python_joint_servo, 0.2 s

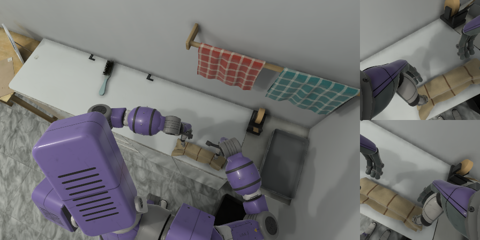R joints 47 46 -42 112 49 -86 50, 407 -174 871, -42 15 -90, 91 -2 -42, 40, tips 15 20 124, 21 74 126, 4 74 125, -13 75 122. L joints 82 26 -88 103 53 -77 83, 409 -11 872, -42 -14 -90, -91 0 42, 40, tips 15 -19 124, 21 -74 125, 4 -74 125, -12 -75 122. Torso joints 484. Base. Camera 144 -190 1965, 30 21 -93, 39 -92 -8
right.servo_j([0.819, 0.802, -0.734, 1.949, 0.848, -1.493, 0.876])
right.gripper.move(0.040)
right.move_thumb(0.015, 0.020, 0.124)
right.move_index(0.021, 0.074, 0.126)
right.move_middle(0.004, 0.074, 0.125)
right.move_ring(-0.013, 0.075, 0.122)
left.servo_j([1.433, 0.460, -1.538, 1.800, 0.930, -1.338, 1.450])
left.gripper.move(0.040)
left.move_thumb(0.015, -0.019, 0.124)
left.move_index(0.021, -0.074, 0.125)
left.move_middle(0.004, -0.074, 0.125)
left.move_ring(-0.012, -0.075, 0.122)
torso.move(0.484)
base.move(0.000, 0.000, 0.000)

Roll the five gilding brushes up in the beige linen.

right.servo_j([0.752, 0.883, -0.720, 2.067, 0.758, -1.431, 0.904])
right.move_thumb(0.015, 0.019, 0.124)
left.servo_j([1.435, 0.509, -1.574, 1.928, 0.793, -1.376, 1.521])
left.move_index(0.021, -0.073, 0.125)
